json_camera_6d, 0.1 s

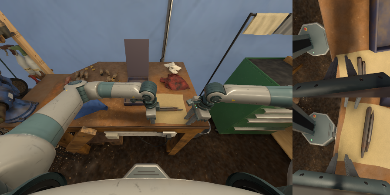R 256 144 628, -14 64 76, 0 -77 64, 28. L 43 137 633, 13 64 76, 1 -77 64, 28. Base. Head 0 50. Camera 638, 0 -64 -77
{"right": {"position": [0.256, 0.144, 0.628], "rotation": [-0.991, -0.090, -0.101, 0.004, -0.767, 0.641], "gripper": 0.028}, "left": {"position": [0.043, 0.137, 0.633], "rotation": [-0.991, 0.080, 0.104, 0.005, -0.766, 0.642], "gripper": 0.028}, "base": [0.000, 0.000, 0.000], "head": [0.001, 0.873]}

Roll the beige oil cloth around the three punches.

{"right": {"position": [0.255, 0.147, 0.631], "rotation": [-0.991, -0.090, -0.101, 0.004, -0.767, 0.641], "gripper": 0.028}, "left": {"position": [0.044, 0.139, 0.636], "rotation": [-0.991, 0.080, 0.104, 0.005, -0.766, 0.642], "gripper": 0.028}, "base": [0.000, 0.000, 0.000], "head": [0.004, 0.873]}
